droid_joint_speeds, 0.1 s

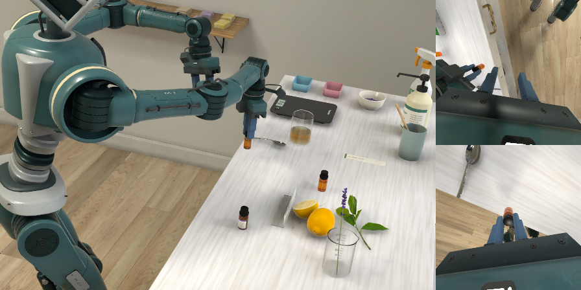R joints 83 0 -83 40 -99 89 46, 602 -33 85, 0 0 -100, -11 -99 0, 20. L joints 94 33 -89 91 100 -79 77, 499 77 171, 3 -27 -96, -32 91 -26, 44. Torso joints 421. Camera -399 -1580 994, 44 77 -46, 88 -46 8

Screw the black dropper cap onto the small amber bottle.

[0.03, 0.01, -0.06, 0.03, 0.06, -0.01, -1.87, 1.00, -0.59, 0.25, 0.26, -0.10, 0.20, 0.87, 0.59, 0.60, 0.000]
